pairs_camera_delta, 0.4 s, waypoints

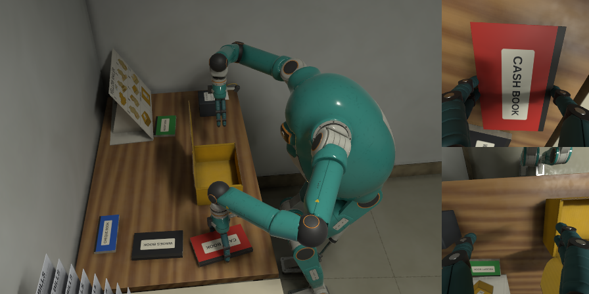R -4 -141 1914, 2 79 61, 9 61 -79, 126, tips 0 -75 145, 12 74 146, -12 74 147. L 0 323 1547, 2 78 62, 31 59 -75, 113, tips 0 66 146, 12 -65 148, -12 -65 148. Base. Camera 1238, -3 -78 -62

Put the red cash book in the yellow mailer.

R: position x=+0 y=+0 z=+0 thumb thumb_x=+0 thumb_y=+0 thumb_z=+0 middle middle_x=+0 middle_y=+0 middle_z=+0 | L: position x=+1 y=-73 z=-45 rotation rx=-0.2 ry=-3.2 rz=-2.4 grip=-15 thumb thumb_x=+0 thumb_y=-39 thumb_z=+1 index index_x=+0 index_y=+31 index_z=+2 middle middle_x=+0 middle_y=+31 middle_z=+2 | base forward=+0 left=+0 turn_left=+0.0
